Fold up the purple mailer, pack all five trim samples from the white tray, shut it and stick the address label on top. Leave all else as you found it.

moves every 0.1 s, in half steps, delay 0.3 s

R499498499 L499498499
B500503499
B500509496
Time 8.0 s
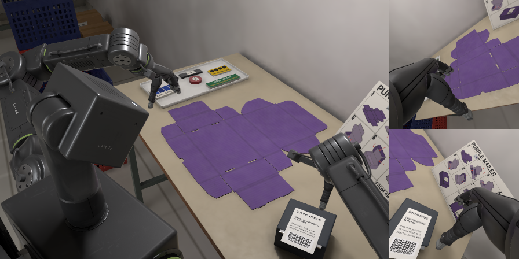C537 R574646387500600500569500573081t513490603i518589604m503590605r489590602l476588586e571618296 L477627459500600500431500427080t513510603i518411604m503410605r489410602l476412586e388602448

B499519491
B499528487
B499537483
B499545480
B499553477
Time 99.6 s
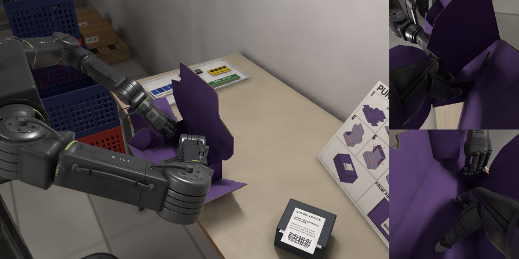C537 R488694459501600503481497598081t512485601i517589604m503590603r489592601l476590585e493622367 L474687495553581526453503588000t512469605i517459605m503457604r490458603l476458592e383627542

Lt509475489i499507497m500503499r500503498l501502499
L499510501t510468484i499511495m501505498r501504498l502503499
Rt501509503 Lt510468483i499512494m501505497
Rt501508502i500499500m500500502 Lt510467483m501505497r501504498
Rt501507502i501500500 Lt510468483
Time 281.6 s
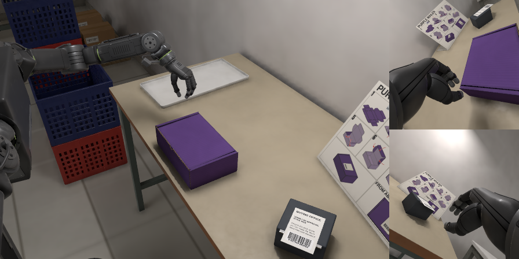C537 R509665346571562534555421527024t512521604i518558605m504558605r490559602l477560592e430599295 L487658513504599487407509537016t512475604i517447605m503446605r490446602l477445592e392632533

R497498503
hold
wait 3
B500495506
B501485519
B503472535
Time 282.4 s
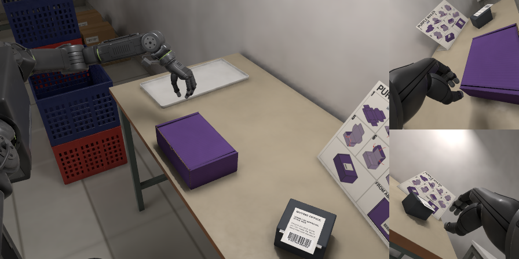C537 R509665347571561534555421527024t512521604i518558605m504558605r490559602l477560592e430599295 L487658513504599487407508537016t512475604i517447605m503446605r490446602l477445592e392632533

B504460549
B505451560
B507446567
B507444569
B506446567
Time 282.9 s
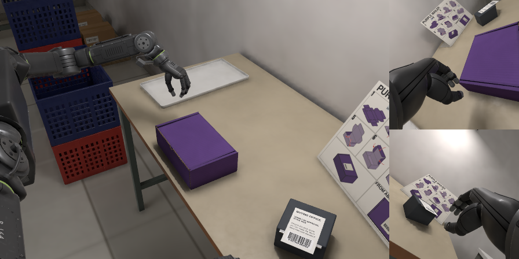C537 R521665352567562542552421533024t512521604i518558605m504558605r490559602l477560592e454599290 L480658514506599487404509526016t512475604i517447605m503446605r490446602l477445592e382632520

B506452560
B505462548
B503474533
B501487517
hold
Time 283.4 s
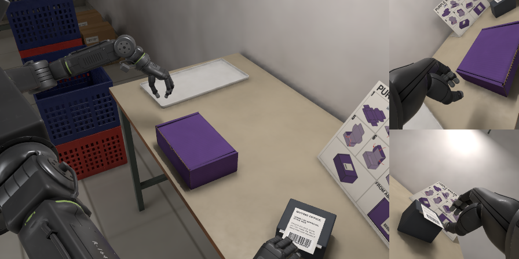C537 R546665365555561557543421544024t512521604i518558605m504558605r490559602l477560592e493599290 L467658513508599489400508502016t512475604i517447605m503446605r490446602l477445592e370632497

hold
R497498500
hold
hold
hold
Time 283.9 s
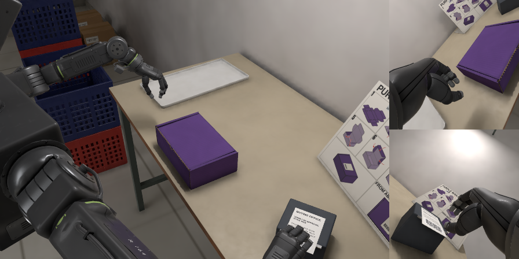C537 R549665369552561559540421546024t512521604i518558605m504558605r490559602l477560592e497599290 L463658513509599489400509498016t512475604i517447605m503446605r490446602l477445592e369632494

hold
hold
R510528510
R522554520500502500500
R531564529
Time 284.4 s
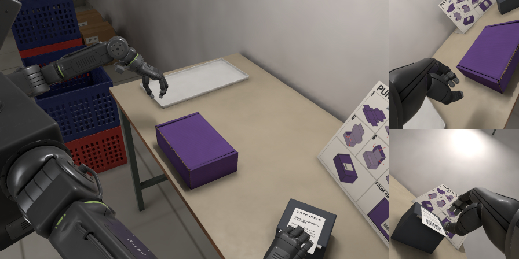C537 R550665369552561559540421546024t512521604i518558605m504558605r490559602l477560592e497599290 L464658513509599490400509498016t512475604i517447605m503446605r490446602l477445592e369632494

R529552533
R524534533500502500500
R517518529
R508506517
hold
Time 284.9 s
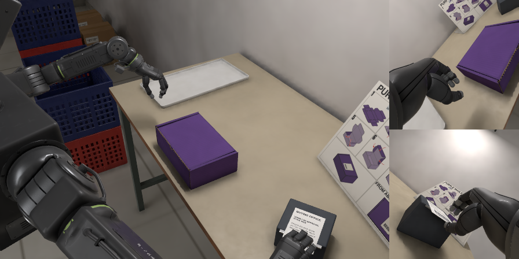C537 R555675374553561559541421546024t512521604i518558605m504558605r490559602l477560592e502611295 L464658513509599490400508498016t512475604i517447605m503446605r490446602l477445592e369632494

hold
R500498500
hold
Rt500503500i500498500m500497500r500497500l500498500
Rt500505500i500496500m500495500r500495500l500496500
Ri500496500m500495500r500495500l500496500
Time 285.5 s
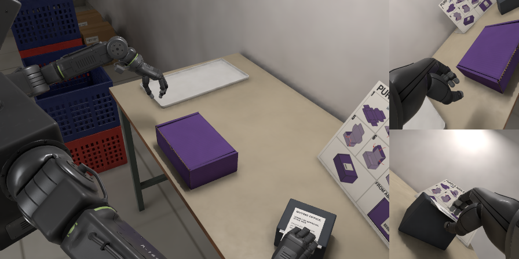C537 R557677377553561558541421546024t512521604i518558605m504558605r490559602l477560592e503613297 L464658513509599490400508498016t512475604i517447605m503446605r490446602l477445592e369632494

Rt500504500i500496500m500495500r500495500l500495500
Rt500503500i500495500m500495500r500495500l500495500
Rt500503500m500495500r500495500l500494500
Rt500503500i500495500m500495500r500495500l500494500
Rt500504500i500495500m500495500r500495500l500494500
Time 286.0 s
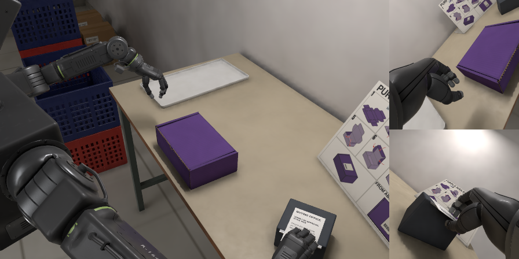C537 R557677377553561558541421546013t512527604i518553605m504552605r490552602l477555592e503613297 L464658513509599490400509498016t512475604i517447605m503446605r490446602l477445592e369632494

Rt500504500i500495500m500499500r500495500l500494500
Rt500505500i500495500r500495500l500495500
Rt501506498i500497499m500496498r500495500l500495499
Rt501508497i499496498m500495498r500498499
R500494500t501510497i499495498m500494499r500497499l500496500
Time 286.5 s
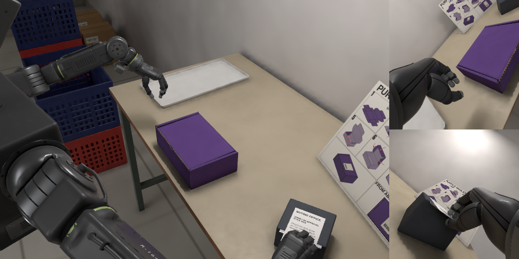C537 R557677377553561558541421546006t512529605i518547606m503548606r489545602l477546592e502613297 L464658513509599490400509498016t512475604i517447605m503446605r490446602l477445592e369632494

R496458496m500495499r501497498l500498500
R494414491i500495499
R489380483t501507498i500496498m500496498r501496498
R479374481t501507498i500494498r500499500
R466398511500504500500t501508497i500493497m500496498l500499500
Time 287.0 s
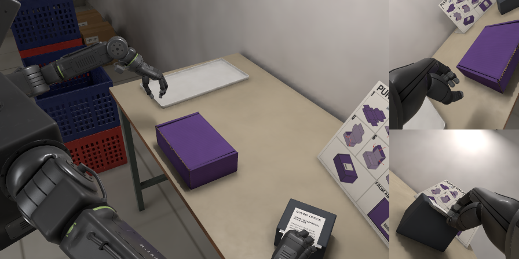C537 R557673377553562558541421546000t513534604i517544605m503544606r489543602l477541592e501608295 L464658513509599490400508498016t512475604i517447605m503446605r490446602l477445592e369632494

R455428549500508500500t501509496
R446460585501512499500t501511496i499492497
R442482607501514499500t501512496m501495498r500499500
R440496616500518500500t501513495i499491496
R439502621500522500500t501514495i499490496
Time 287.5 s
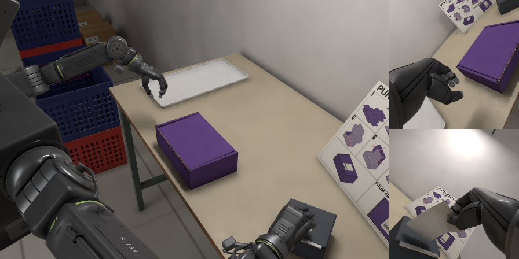C537 R551651379555562556543421544000t513535603i518543605m503544605r490541602l477540592e497597290 L464658513509599490400509498016t512475604i517447605m503446605r490446602l477445592e369632494

R439504621500524500500t501515493i499489495m500494497r500499499
R442504615500524500500e545624612
R458502580499518501500t501517492i498488494m500493496r500499499
Rt502518491m501492496
R491500511
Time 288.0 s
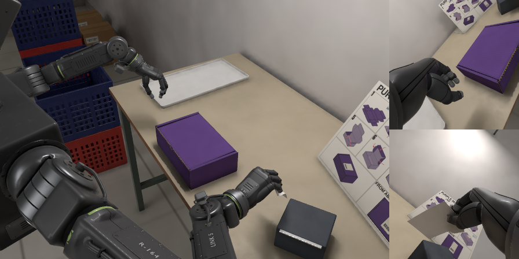C537 R539651405563561548549421537000t513535604i518543605m503544606r490540601l477540592e507621306 L464658513509599490400508498016t512475604i517447605m503446605r490446602l477445592e369632494

Rt503520491i501486494
Rt503521490i502485493
B500501500
Rt502523488i497485492m501491495 B500509500
R499498499 B500524500
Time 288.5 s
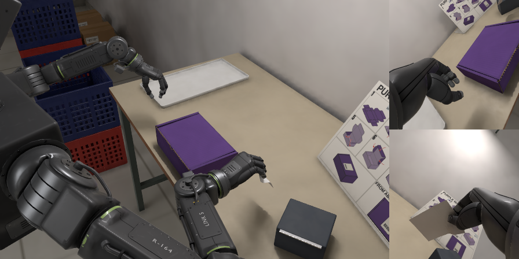C537 R535651412566562543552421534000t512536603i518544605m503543605r490540601l477540592e509626312 L464658513509599490400509498016t512475604i517447605m503446605r490446602l477445592e369632494

Rt502524487i498483492r500499500 B500539500
Rt503525486i498483491m502490494 B500547500
B500548500
Rt504527485i499481490r501498499 B500542500
B500529500
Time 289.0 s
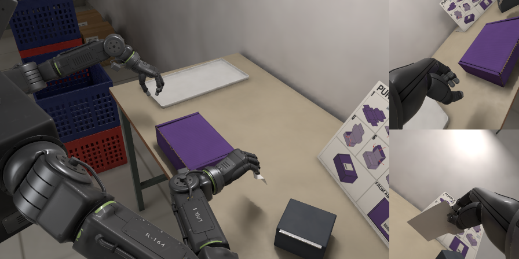C537 R528651420565562543552422534000t512536603i517543605m502543606r490539601l477540592e499627323 L456658521508599490400508498016t512475604i517447605m503446605r490446602l477445592e359632504

B500513500
hold
hold
hold
hold
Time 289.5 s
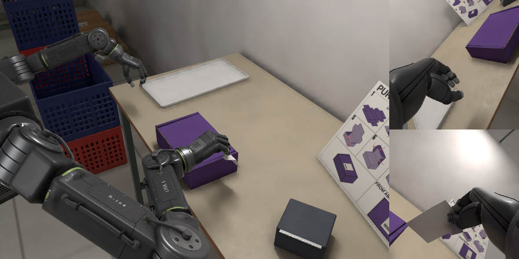C537 R516651433566562543552421534000t512537603i518543605m503543606r491537600l477540592e490626332 L444658534509599489400509498016t512475604i517447605m503446605r490446602l477445592e350632514

Ri498480489m501489494
hold
hold
hold
R524490527500506500500 L530502474500508500500t500495500i500505500m500505500r500504500l500505500
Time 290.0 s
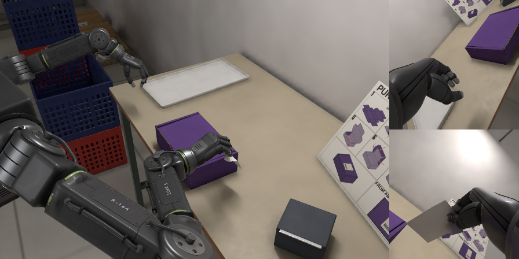C537 R516651433566562543552421534000t513537603i518543605m506543606r491537600l477540592e491626332 L445658533509599489400509498016t512475604i517447605m503446605r490446602l477445592e350632514

R542484557500510500500 L562508451500514500500
R527486585500518500500 L586512436500520500500t500495500i500505500m500505500r500504500l500505500
R494492598500522500500e492598624 L594512431500522500500t500495500i500505500m500505500r500504500l500505500
R457492603501522499500e446648636 L592510428501522499500t500495500i500505500m500505500r500504500l500505500
R438492597501522499500e399672640 L589508428501522499500t500495500i500505500m500505500r500504500l500505500
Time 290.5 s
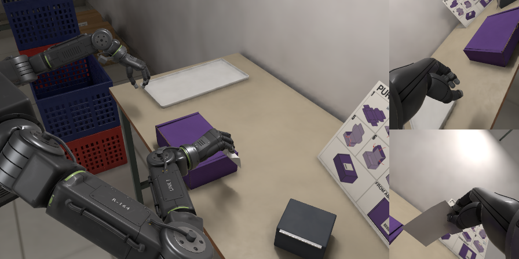C537 R521650438567562541553421532000t513536603i518543605m507543606r491537600l477540592e492631341 L451659528508599489400508503008t512471605i517451605m503450605r490449602l477449592e358634513

R429494588500522500500e369658641 L589508428501522499500t500495500i500505500m500505500r500505500l500504500
R428500584500522500500e362622642 L590508426501522499500t500496499i500503499m500501500r500505500
R427508585500520500500m497488493r500501500e366586638 L592510428501522499500t501490497i500506498m500503499
R429512582499518499500e378554624 L592510428501522499500i500506498
R450510557499512499500e417528584 L592510428501522499500t501495498i500504499m500502499
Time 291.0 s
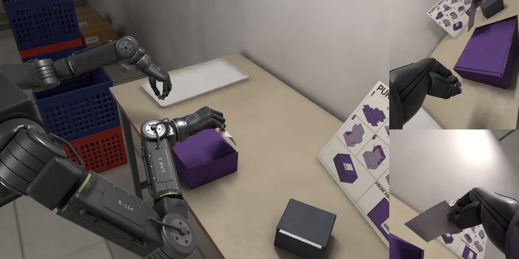C537 R512648459573562530557421523000t513536603i518543605m507543606r491537600l477540592e474662371 L472662513506599488402508520000t512466605i518456606m503457605r490455602l477455592e378635508

R471504528 L586510431501520499500
R491500506501502499500 L560506450501514499500
L532502472
hold
hold
